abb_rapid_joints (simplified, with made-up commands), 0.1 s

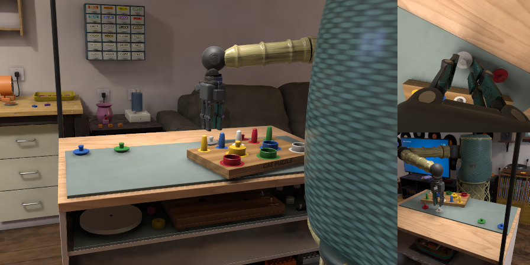R joints 94 44 81 99 92 83 -116, 776 -194 82, -1 1 -100, -18 -98 0, 32. Torso joints 600. Camera -240 675 380, 76 -61 -24, -62 -79 2
MoveAbsJ [93.8,44.3,81.1,98.6,92.2,83.4,-115.6], v10, fine, tool0;
g_MoveTo 31.7;
Set_torso [600.0];

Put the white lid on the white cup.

MoveAbsJ [93.4,44.3,80.8,98.8,91.4,82.6,-115.3], v80, fine, tool0;
